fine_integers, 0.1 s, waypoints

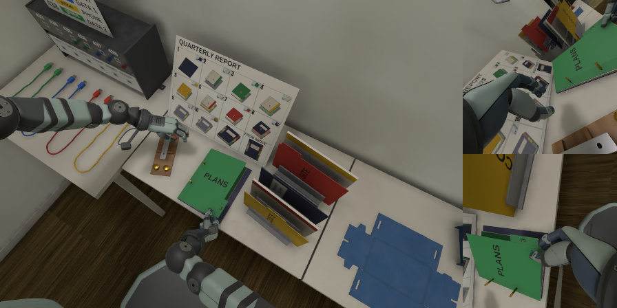R 414 1 45, 82 45 -36, -8 -53 -84, 0, tips 14 35 104, 20 46 105, 7 43 106, -8 36 47. L 563 206 97, 14 -27 -95, -46 83 -31, 30, tips 12 -18 104, 20 -61 105, 5 -61 105, -9 -34 55. Base. Camera 306 -150 841, 36 22 -91, 48 -88 -2
41435,68,4479,-19715,6355,-9783,0,1374,3514,10433,2005,4560,10536,665,4266,10574,-844,3603,4650,56340,20555,9715,-7631,29402,-4673,3033,1243,-1774,10433,1975,-6078,10538,517,-6055,10524,-864,-3364,5519,0,0,0

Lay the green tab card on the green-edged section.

41395,136,4270,-20046,6397,-9719,0,1256,5197,9734,1808,3752,10229,471,3480,10051,-841,3559,4685,56365,20557,9706,-7632,29404,-4652,2973,1230,-1765,10465,1972,-6039,10546,515,-6074,10530,-862,-3365,5599,42,58,1
